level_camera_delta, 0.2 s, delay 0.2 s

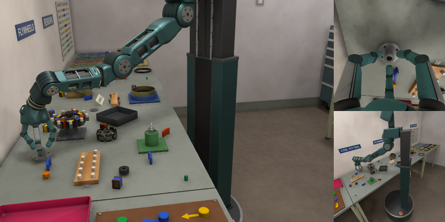R -457 495 1022, 1 100 0, 98 0 -20, 39, tips 0 -28 152, 24 14 153, -24 14 153. Base. Camera 1321, -1 34 94, 100 2 0

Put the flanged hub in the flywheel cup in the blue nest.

R500514500500500500501t500499500i500500499m500500499 B500500500
